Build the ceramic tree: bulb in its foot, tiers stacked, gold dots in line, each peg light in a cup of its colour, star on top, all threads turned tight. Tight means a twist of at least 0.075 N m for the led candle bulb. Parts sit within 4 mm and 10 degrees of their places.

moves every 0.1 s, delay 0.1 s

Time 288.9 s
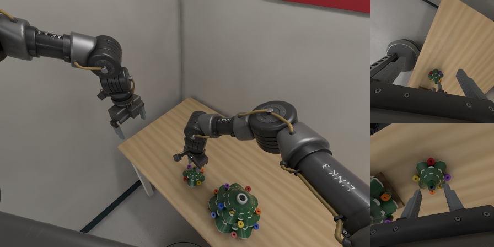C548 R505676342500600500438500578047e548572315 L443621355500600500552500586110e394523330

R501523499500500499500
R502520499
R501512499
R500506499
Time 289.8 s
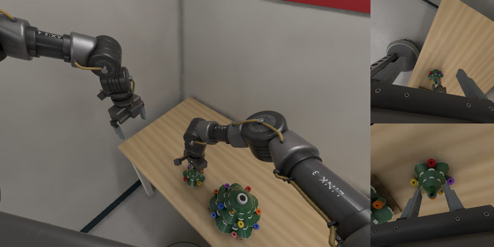C548 R505684342501600500438500578039e545579313 L443621355500600500552500586110e394523330

hold
hold
hold
R501498499
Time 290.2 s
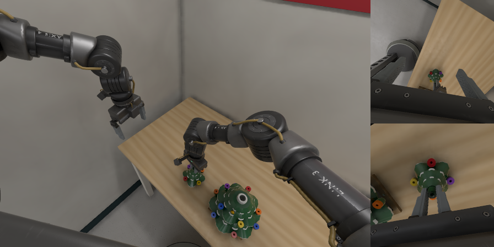C548 R505684342500600500438500578018e545579313 L443621355500600500552500586110e394523330

R501488499
R500479500
R499484500
R500493499
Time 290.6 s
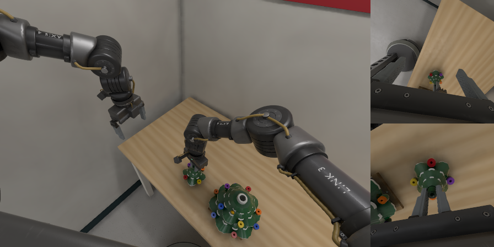C548 R505678342501600500438500578018e548575314 L443621355500600500552500586110e394523330

R500498499
hold
R500499500500499500500
R502491497500494500500
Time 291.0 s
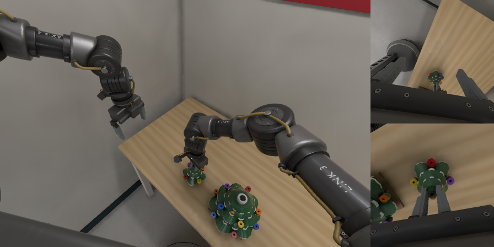C548 R506678342501600500437500578018e548574314 L443621355500600500552500586110e394523330

R505481495500488500500
R507474493500483500500
R508472491500480500500
R509472491499478500500
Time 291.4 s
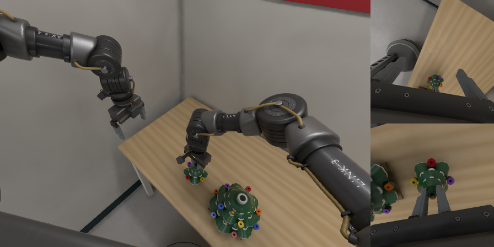C548 R508668339500600501421500561018e554565316 L443621355500600500552500586110e394523330

R508474491499478500500
R508475491500478500500
R508476491500479500500
R509476492499479500500
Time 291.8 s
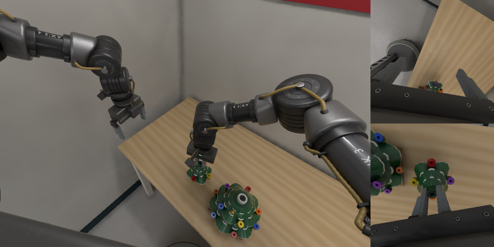C548 R512658335500600500405500533018e560554317 L443621355500600500552500586110e394523330

R509476492499478500500
R508477492500478500500
R508478492500478500500
R508479492500478500500
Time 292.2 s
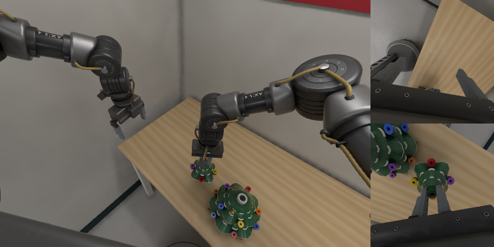C548 R515648332500600500400500500018e564544317 L443621355500600500552500586110e394523330

R509480492500479500500
R509480491500479500500
R509480491499478500500
R510480491499478500500
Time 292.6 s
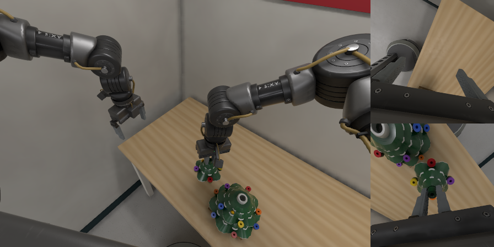C548 R519639328500600500405500467018e569535316 L443621355500600500552500586110e394523330

R510480490500479500500
R510481490500479500500
R511482490500478500500
R512482489500478500500
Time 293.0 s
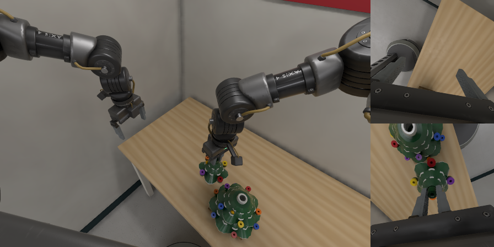C548 R524631324500600500421500439018e574527313 L443621355500600500552500586110e394523330

R512483488500478500500
R513484487500479500500e510480491
R514486486500479500500
R516487485500479499500
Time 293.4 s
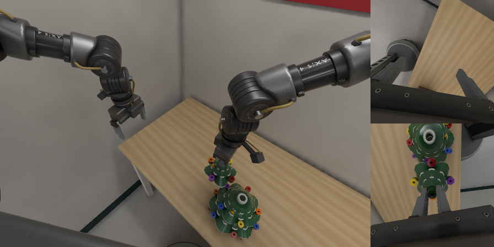C548 R529624319500600500445500416018e579519310 L443621355500600500552500586110e394523330

R516489484499478499500
R517493483499478500500
R518497482500479500500
R519502481500479500500
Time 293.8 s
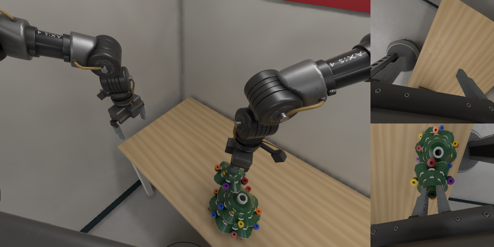C548 R537621311500600500475500403018e586515306 L443621355500600500552500586110e394523330

R518506481500478500500
R517511480499479500500
R516514481499480499500e510508500
R514517484500482499500e507511502
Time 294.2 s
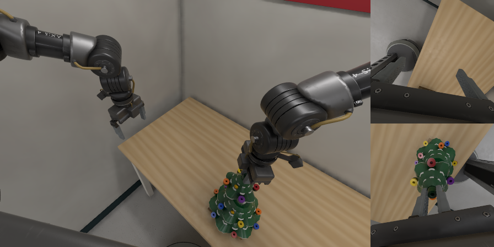C548 R544626303500600500507500400018e592518305 L443621355500600500552500586110e394523330

R510517487500485500500e507515503
R506516492500491500500e504516504
R502515497e500514505
R500514500
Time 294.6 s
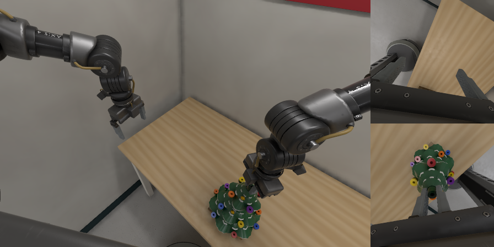C548 R547633300500600500522500402018e593524307 L443620355500600500552500586110e394523330

R500512500
R500511500
R500510500
R500509500
